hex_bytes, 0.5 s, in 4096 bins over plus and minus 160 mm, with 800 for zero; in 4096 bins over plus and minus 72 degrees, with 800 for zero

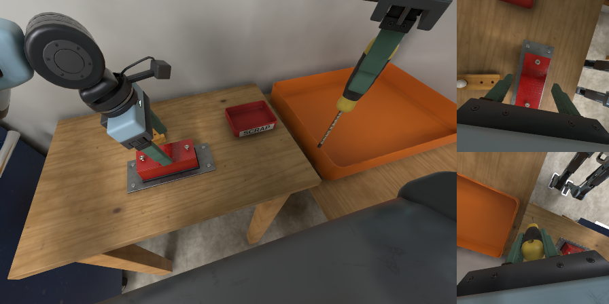R 182 139 227, 2 100 -2, -60 0 -80, 31. L -141 309 247, 26 96 8, 30 0 -95, 80. Base. Camera 399, 0 81 59, 100 0 0

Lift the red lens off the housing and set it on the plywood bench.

800800800800800800FFF7C3806A1F803849800462800800800
